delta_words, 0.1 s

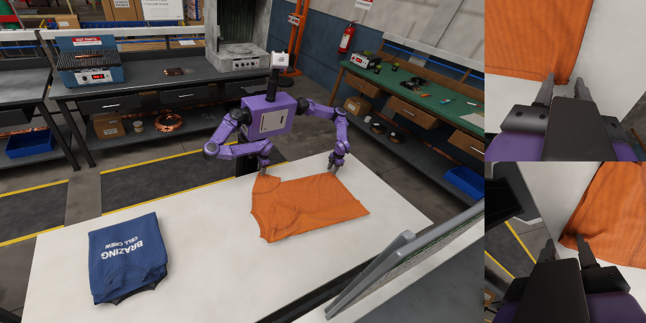R 201 1060 1087, 0 100 -2, 33 -2 -94, 44. L 682 1047 1114, 0 100 -2, -33 2 94, 42. Base. Camera 1909, 5 67 74, 100 -7 0

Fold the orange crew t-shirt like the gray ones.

R left 1 down 9 away 1 tipaway 0 L right 1 down 11 near 2 tipnear 1 B500500500
